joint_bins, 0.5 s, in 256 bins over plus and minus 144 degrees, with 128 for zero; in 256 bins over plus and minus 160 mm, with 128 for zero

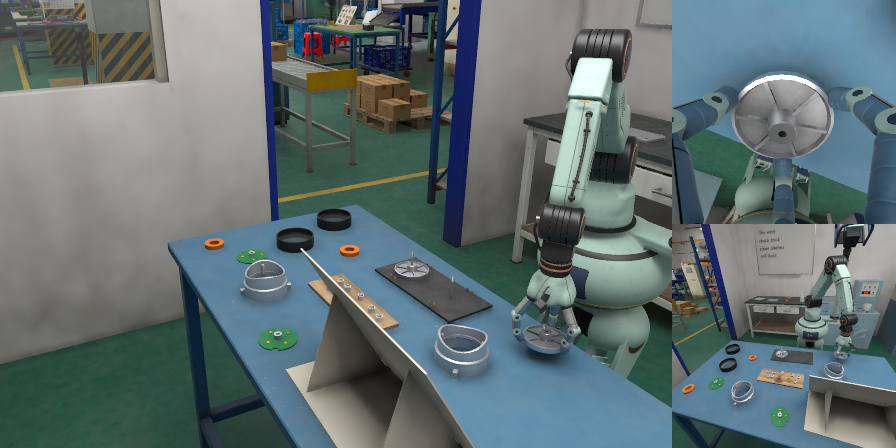R joints -29 33 115 -4 27 123, 383 218 45, 0 1 -100, -1 -100 -1, 83, tips 0 -51 146, 42 24 146, -43 24 146. Torso joints 312. Base. Camera 1262 940 749, -44 -81 -39, -88 48 0

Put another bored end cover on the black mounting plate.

137 119 134 130 131 117 122 128 128 128 128 128 128 128 128 128 128 128 128 128
